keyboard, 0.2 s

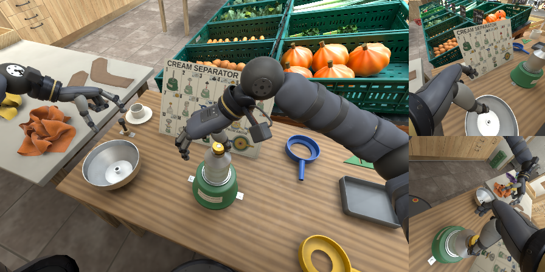R -3 389 268, 1 100 -1, -100 1 -4, 85, tips 5 -11 121, 23 89 125, 6 89 126, -10 40 66, -22 39 59. L -292 415 414, 48 81 -33, -57 1 -82, 84, tips 15 3 124, 24 -97 125, 6 -96 125, -10 -40 66, -21 -40 59. Base. Head 9 50. Camera 1406, 0 77 64, 100 0 0

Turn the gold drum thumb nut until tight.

R> a9 w8 x12 thumb 2 5 1
